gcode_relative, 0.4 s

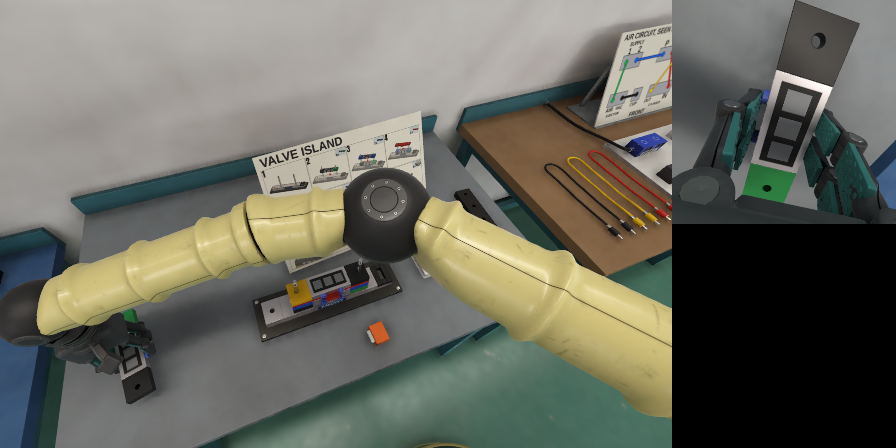R 940 72 903, 2 0 -100, 43 90 1, 51. Base. Camera 527 -21 1544, 30 -49 -82, -85 -53 2

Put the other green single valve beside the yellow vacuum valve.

G91 G1 X-58.4 Y-71.4 Z50.0 A0.3 B0.3 C-22.3 S40.7
